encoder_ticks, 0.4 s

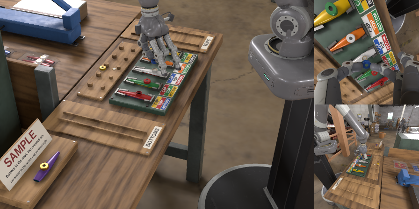R joints 43 28 12 115 -14 52 -160, 449 -225 62, -6 15 -99, -40 90 16, 18, tips 0 -22 158, 30 95 176, 0 19 160, -30 95 176. Torso joints 793. Base. Camera 790 1213 976, -19 -78 -60, -97 23 1
2543,2368,2186,3355,1884,2645,232,18,0,-22,158,30,95,176,0,19,160,-30,95,176,793,0,0,2048

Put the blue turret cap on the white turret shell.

2540,2372,2184,3354,1882,2647,232,3,0,-18,156,30,95,176,0,12,157,-30,95,177,793,0,0,2048
